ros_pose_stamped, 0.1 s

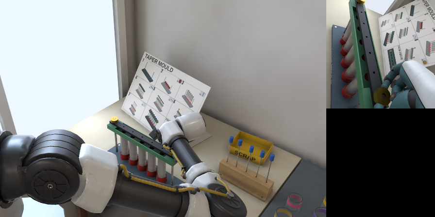R 429 -452 950, -1 0 -100, 99 13 -1, 12, tips 17 28 106, 18 66 107, 7 44 64, -10 41 57, -21 41 52. Base. Camera -426 -314 1729, 82 -10 -56, -11 -99 1
pose: {position: {x: 0.4289, y: -0.4524, z: 0.9497}, orientation: {x: -0.659, y: -0.752, z: 0.001, w: 0.002}}
gripper: {position: 0.0122}
thumb: {thumb_x: 0.0170, thumb_y: 0.0279, thumb_z: 0.1060}
index: {index_x: 0.0179, index_y: 0.0663, index_z: 0.1071}
middle: {middle_x: 0.0066, middle_y: 0.0438, middle_z: 0.0643}
ring: {ring_x: -0.0095, ring_y: 0.0410, ring_z: 0.0575}
little: {little_x: -0.0214, little_y: 0.0406, little_z: 0.0520}
base: {forward: 0.0000, left: 0.0000, turn_left: 0.000}

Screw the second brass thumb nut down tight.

pose: {position: {x: 0.4289, y: -0.4526, z: 0.9493}, orientation: {x: -0.806, y: -0.591, z: 0.000, w: 0.003}}
gripper: {position: 0.0000}
thumb: {thumb_x: 0.0180, thumb_y: 0.0319, thumb_z: 0.1050}
index: {index_x: 0.0185, index_y: 0.0625, index_z: 0.1062}
middle: {middle_x: 0.0066, middle_y: 0.0448, middle_z: 0.0630}
ring: {ring_x: -0.0106, ring_y: 0.0419, ring_z: 0.0568}
little: {little_x: -0.0214, little_y: 0.0414, little_z: 0.0514}
